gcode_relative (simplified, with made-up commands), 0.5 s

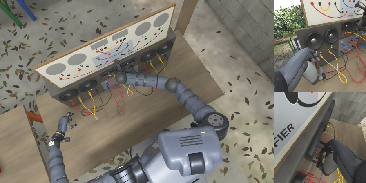R 634 -33 230, 43 18 -88, 0 -98 -20, 0, tips 17 36 106, 18 56 109, 6 45 63, -10 43 56, -22 41 51. L 505 419 206, 16 -57 -81, -93 18 -31, 11, tips 17 -28 106, 17 -66 108, 6 -44 74, -10 -40 66, -21 -39 59. Base. Camera 171 118 1355, 25 -13 -96, -47 -88 0

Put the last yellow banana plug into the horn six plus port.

T1 G91 G1 X10.5 Y1.0 Z1.3 A0.0 B-1.5 C-4.0 S0.0
T1 M100 (thumb) 1.2 5.1 -6.8
T1 M100 (index) 1.7 -3.1 -6.6
T2 G91 G1 X0.0 Y0.0 Z0.0 A0.0 B0.0 C0.0 S11.4
